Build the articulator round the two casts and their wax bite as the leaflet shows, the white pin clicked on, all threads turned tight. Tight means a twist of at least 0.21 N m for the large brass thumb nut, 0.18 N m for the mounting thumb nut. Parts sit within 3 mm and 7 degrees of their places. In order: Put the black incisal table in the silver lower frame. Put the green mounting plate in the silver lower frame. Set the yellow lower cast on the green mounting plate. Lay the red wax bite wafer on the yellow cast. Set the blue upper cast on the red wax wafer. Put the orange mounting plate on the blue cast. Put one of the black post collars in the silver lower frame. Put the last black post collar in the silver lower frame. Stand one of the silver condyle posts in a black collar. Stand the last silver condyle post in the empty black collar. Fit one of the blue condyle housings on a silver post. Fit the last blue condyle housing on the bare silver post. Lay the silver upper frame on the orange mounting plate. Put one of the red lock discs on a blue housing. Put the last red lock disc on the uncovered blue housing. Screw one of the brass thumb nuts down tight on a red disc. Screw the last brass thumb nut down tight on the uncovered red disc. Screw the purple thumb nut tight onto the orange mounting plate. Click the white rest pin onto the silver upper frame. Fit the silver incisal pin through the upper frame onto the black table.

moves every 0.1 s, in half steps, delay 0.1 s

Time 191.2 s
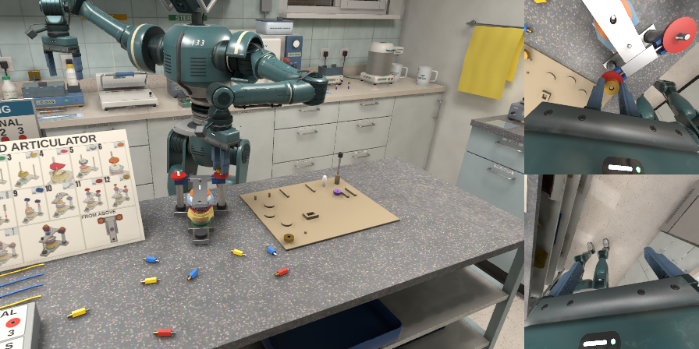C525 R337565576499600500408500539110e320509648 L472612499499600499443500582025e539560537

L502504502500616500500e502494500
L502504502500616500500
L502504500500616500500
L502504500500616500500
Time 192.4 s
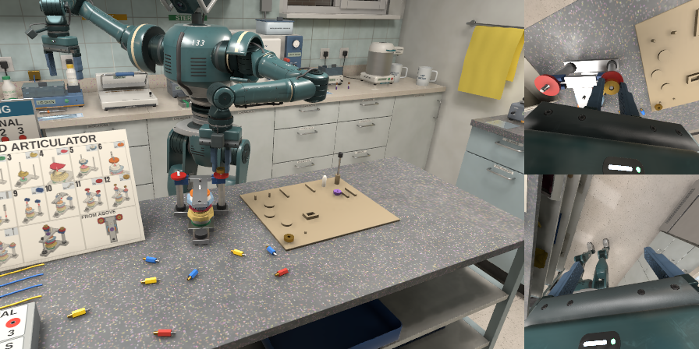C525 R338565576499600500408500539110e320509648 L473613500499600499597501475025e540558537

L500502500500568500500
L500502500500526500511
hold
hold
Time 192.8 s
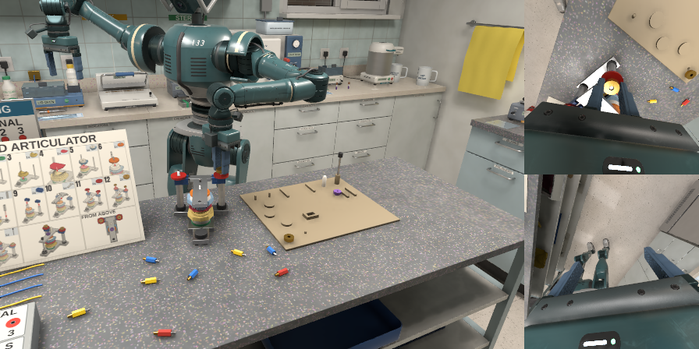C525 R338565576499600500408499539110e320509648 L473613500499600500572501430027e539558537

hold
L500500500500492500500
L500500500500454500500
L500498500500410500500
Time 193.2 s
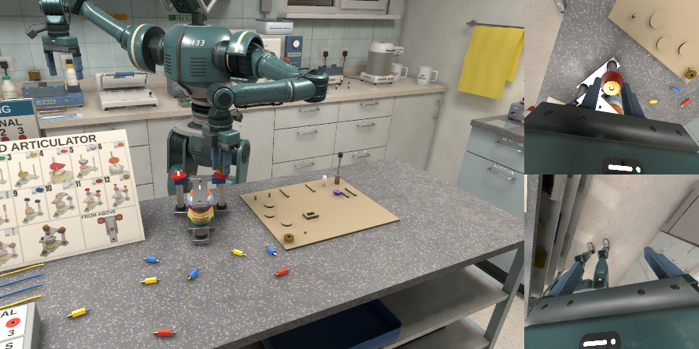C525 R338565576499600500408499539110e320509648 L473613500499600500576501435036e539558537

L500498500500390500500
L500500500500386500500
L500500500500384500500e500498500
L500500500500384500500
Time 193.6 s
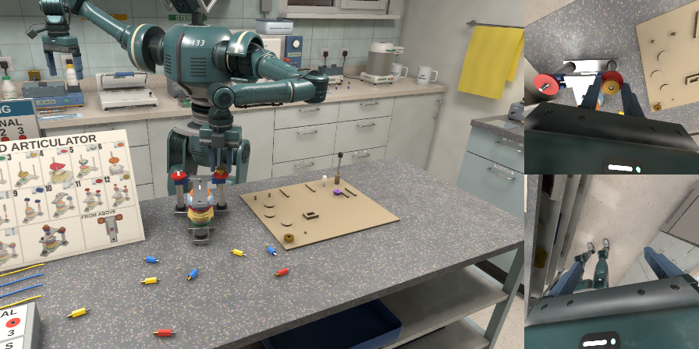C525 R338565576499600500408499539110e320509648 L473613500499600499600501498036e539559537

L500500498500384500500
L500500500502384500500
L500500500502384500500
L500500500500384500500
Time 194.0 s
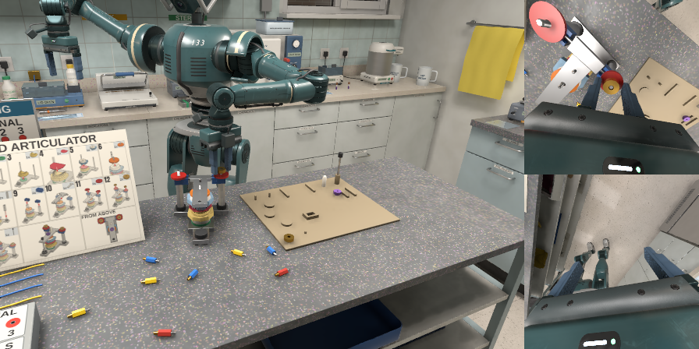C525 R338565576499600500408500539110e320509648 L473613500499600500568501573036e539559537

L500500500500384500500
L500500500500386500500e502494500
L500500500500386500500
L500500500500384500500
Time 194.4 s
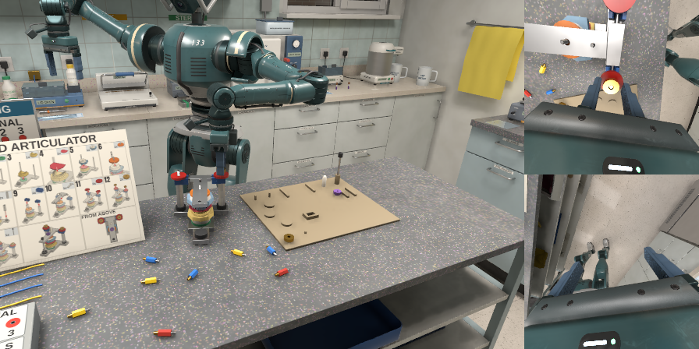C525 R338565576499600500408500539110e320509648 L473613500499600500490500600036e539560537

L500500500500384500500
L500500500500384500500
L500500500502384500500
L500500500502384500500
